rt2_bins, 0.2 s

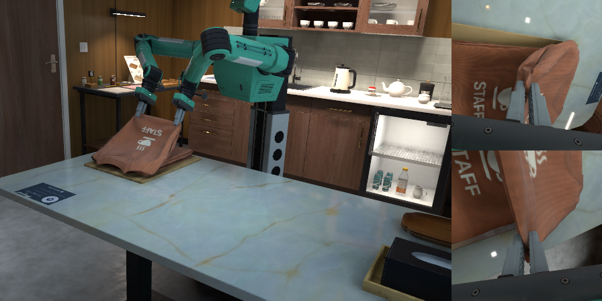R 542 -176 951, 42 18 -89, 81 36 46, 8. L 454 28 951, 41 19 -89, 81 36 46, 6. Base. Camera 1310 1507 1338, -58 -76 -28, -80 59 6

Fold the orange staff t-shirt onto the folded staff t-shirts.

0 112 121 110 129 125 128 244 113 122 110 129 125 128 241 128 128 128
